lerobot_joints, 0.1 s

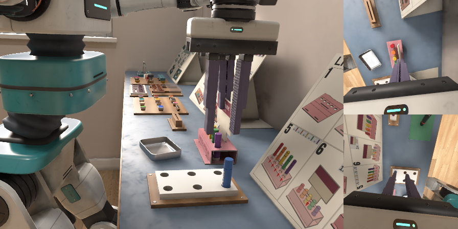R joints 93 57 -84 113 -85 97 -41, 417 -251 147, 0 0 -100, -99 -13 0, 32. L joints 99 9 -96 87 -84 86 -4, 454 -17 127, 6 1 -100, 99 14 6, 2. Torso joints 333. Base. Camera 347 -691 293, -3 96 -29, 100 4 4
{"right_j1.pos": 92.6, "right_j2.pos": 56.6, "right_j3.pos": -84.0, "right_j4.pos": 112.9, "right_j5.pos": -85.4, "right_j6.pos": 96.9, "right_j7.pos": -41.1, "right_grip.pos": 25, "left_j1.pos": 98.8, "left_j2.pos": 8.8, "left_j3.pos": -95.8, "left_j4.pos": 87.2, "left_j5.pos": -84.4, "left_j6.pos": 85.7, "left_j7.pos": -4.0, "left_grip.pos": 1, "t1.pos": 333.1, "forward.pos": 0.0, "left.pos": 0.0, "turn_left.pos": 0.0}

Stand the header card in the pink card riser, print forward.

{"right_j1.pos": 92.6, "right_j2.pos": 56.6, "right_j3.pos": -84.0, "right_j4.pos": 112.9, "right_j5.pos": -85.4, "right_j6.pos": 96.9, "right_j7.pos": -41.1, "right_grip.pos": 25, "left_j1.pos": 97.7, "left_j2.pos": 8.3, "left_j3.pos": -95.2, "left_j4.pos": 83.0, "left_j5.pos": -82.2, "left_j6.pos": 86.7, "left_j7.pos": -7.7, "left_grip.pos": 0, "t1.pos": 333.2, "forward.pos": 0.0, "left.pos": 0.0, "turn_left.pos": 0.0}
